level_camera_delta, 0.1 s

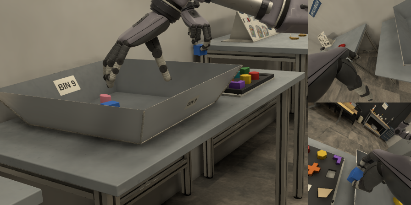R 159 245 1672, -1 100 1, 58 1 -81, 31, tips 15 21 125, 22 67 125, 5 66 125, -12 42 56, -28 39 51. L -43 193 920, 0 100 0, 100 0 9, 96, tips 15 12 123, 26 -105 124, 5 -106 125, -16 -106 122, -40 -102 103. Base. Camera 1149, -1 26 97, 100 6 0

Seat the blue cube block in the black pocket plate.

R548528520499471499485t501516497i499493498m500491497r500499501l500500500 L500500500500500500500 B500500500
